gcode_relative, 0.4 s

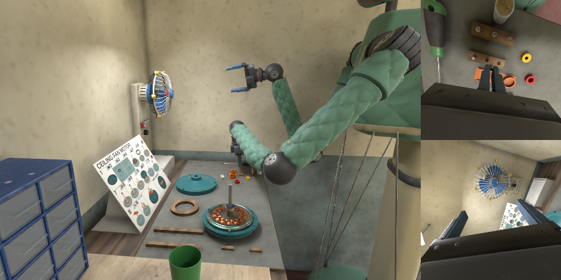R 701 1 1346, 98 11 -17, -10 -42 -90, 110. L 651 -40 885, -10 -3 -99, -25 97 0, 6. Base. Camera 402 1270 1403, 30 -92 -27, -95 -31 0

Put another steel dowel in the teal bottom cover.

T1 G91 G1 X0.0 Y0.5 Z0.0
T2 G91 G1 X5.1 Y73.4 Z9.3 A-0.1 B-0.1 C-5.0 S0.4
